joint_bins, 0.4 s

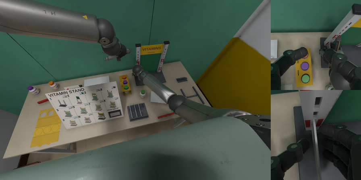R joints 33 10 -35 61 2 -60 126, 740 -188 61, 55 -17 -82, -12 -98 13, 16, tips 0 -18 145, 23 16 147, 0 15 146, -23 16 146. L joints 116 7 -120 98 -48 -22 -96, 664 -52 372, 68 -19 -70, -15 -98 12, 25, tips 0 22 145, 23 -102 129, 0 -20 147, -23 -102 129. Torso joints 923. Base. Camera 125 -17 785, 52 -12 -84, -23 -97 0

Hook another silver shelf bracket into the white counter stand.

120 133 131 155 129 110 126 32 128 128 128 128 128 128 128 128 128 128 128 128 128 128 128 128 128 128 128 51 128 128 128 128 128 128 128 128 128 128 128 128 128 128 128 128
